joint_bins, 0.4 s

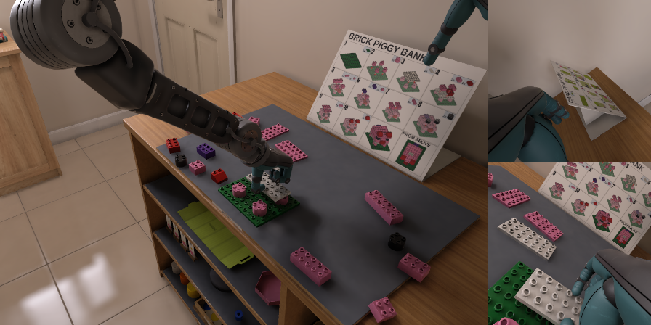R joints 38 49 -117 105 16 -12 9, 149 -119 42, -2 1 -100, 0 100 1, 20, tips 16 23 106, 17 70 107, 6 45 66, -10 42 59. L joints 66 21 -81 115 32 -98 85, 459 -29 406, 0 0 -100, -100 0 0, 96, tips 15 12 123, 21 -106 124, 4 -106 125, -13 -107 122. Torso joints 605. Base. Camera 680 -590 614, -66 49 -58, 60 80 -1

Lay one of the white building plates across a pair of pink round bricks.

126 126 129 125 127 129 128 43 128 129 128 128 128 128 128 128 127 128 128 128 128 128 128 128 128 128 128 255 128 128 128 128 128 128 128 128 128 128 128 128 128 128 128 128
